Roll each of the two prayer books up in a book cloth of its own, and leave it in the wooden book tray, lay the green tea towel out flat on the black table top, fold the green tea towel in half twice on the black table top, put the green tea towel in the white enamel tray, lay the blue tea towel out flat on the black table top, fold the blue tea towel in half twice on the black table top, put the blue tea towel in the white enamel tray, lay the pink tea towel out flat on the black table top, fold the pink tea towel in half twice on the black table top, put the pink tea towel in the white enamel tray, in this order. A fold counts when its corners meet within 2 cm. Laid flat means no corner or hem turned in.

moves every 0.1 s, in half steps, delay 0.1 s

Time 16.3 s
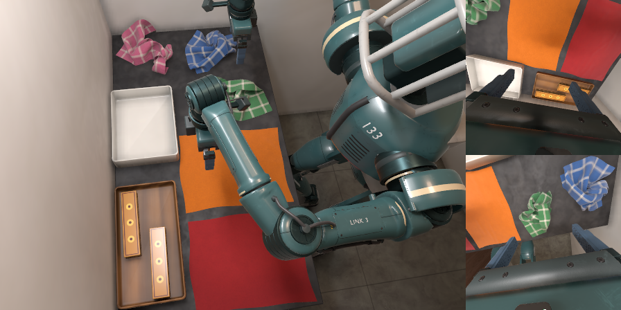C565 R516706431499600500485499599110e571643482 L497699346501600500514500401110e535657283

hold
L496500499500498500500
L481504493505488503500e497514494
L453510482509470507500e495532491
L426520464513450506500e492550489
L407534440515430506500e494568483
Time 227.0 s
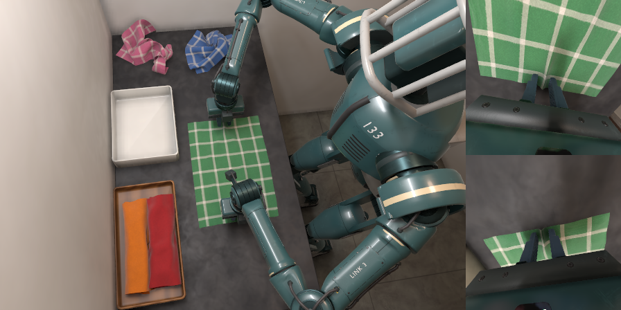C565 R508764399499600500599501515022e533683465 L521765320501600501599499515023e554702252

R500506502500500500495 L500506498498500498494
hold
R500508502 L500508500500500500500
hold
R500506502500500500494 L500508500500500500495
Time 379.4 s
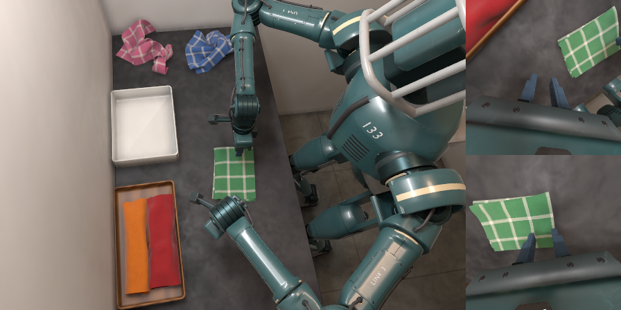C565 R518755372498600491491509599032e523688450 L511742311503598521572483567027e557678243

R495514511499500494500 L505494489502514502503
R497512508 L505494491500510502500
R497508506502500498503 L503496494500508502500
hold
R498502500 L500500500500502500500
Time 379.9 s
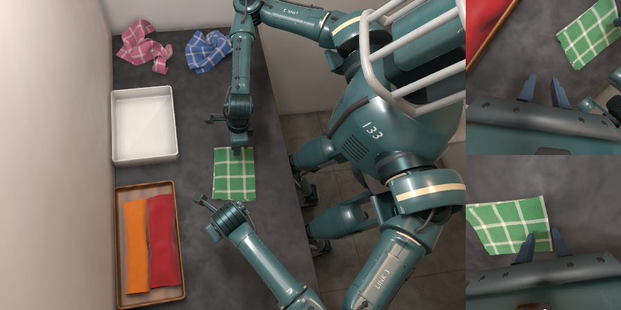C565 R517758374501600492491509599035e524689451 L511741309504598521577484561030e559678241

Re498494500 L500500500
R500500500
hold
hold
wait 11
R500504500
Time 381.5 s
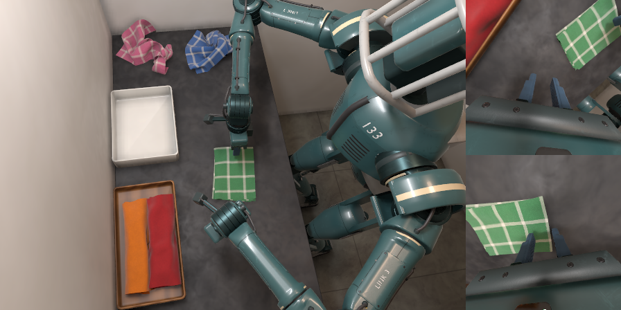C565 R517758374501600492491508599035e524688451 L511741309504598521578484561030e559678241

R500508500498502500497
R498510500498504500500
R498512500500504500500
R498514500500504500500
R498512500500504500500
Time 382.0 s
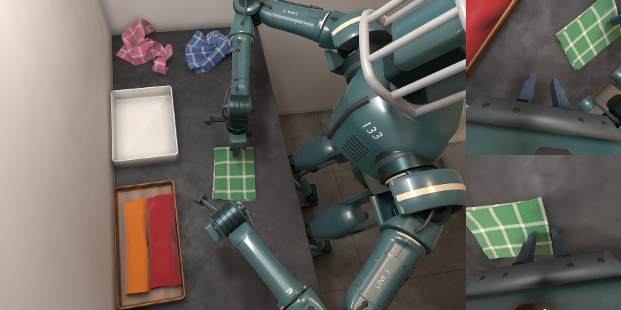C565 R517761374501600491494509599032e524689451 L511741309504598521578484561030e559678241

R498510500500504500500
R500508500500504500500
R500504500
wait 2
R500502500
R500504500
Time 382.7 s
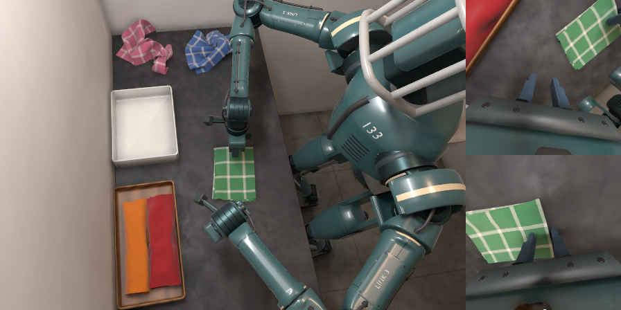C565 R517762374500600491496509600032e525690451 L511741309504598521578484561030e559678241

R500506500
R500506500
R500506500
R500504500
R500504500
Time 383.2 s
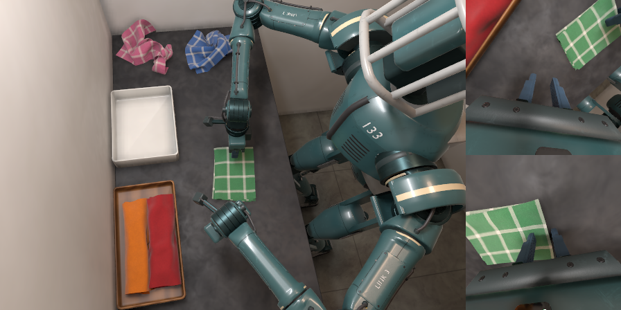C565 R516764374500600491496509600032e525691451 L511741309504598521578484561030e559678241

R500506500
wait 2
R500504500500500500497
R500504498502500500500
R499502496504500499496
R499502496504500499500
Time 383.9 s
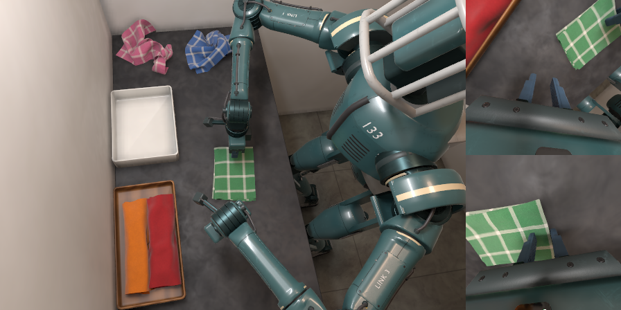C565 R516764373500600493496507600026e524691449 L511741309504598521578484561030e559678241

R500502498506500499500
R500502498512500500500
R500502498516500500496
R500502498518500500500
R500502498520500501500
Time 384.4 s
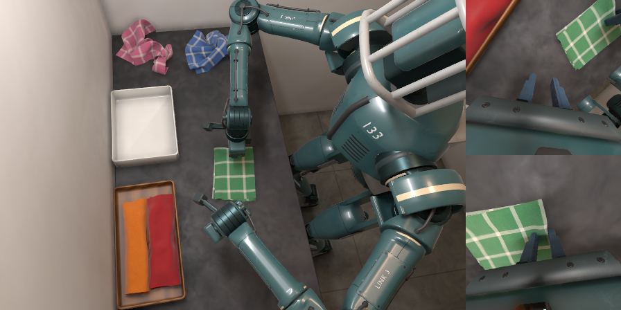C565 R516763373500600503496497600022e521691443 L511741309504598521578484561030e559678241

R500502500522500501500
R500502500522500501500
R500502500524500501500
R500502500524500501497
R500504498522500501500
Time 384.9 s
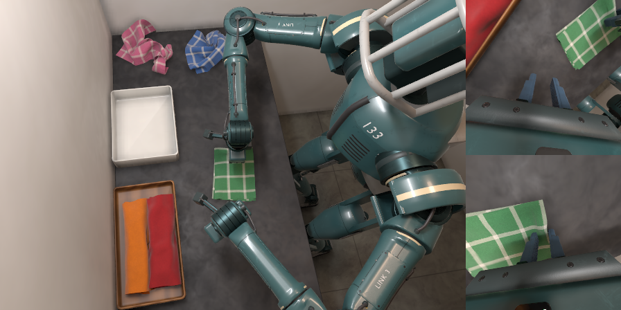C565 R517762372499597523496477597019e517690431 L511741309504598521578484561030e559678241

R500504500518500500500
R500504500514500500500
R500504500
R500504502504502499500
hold
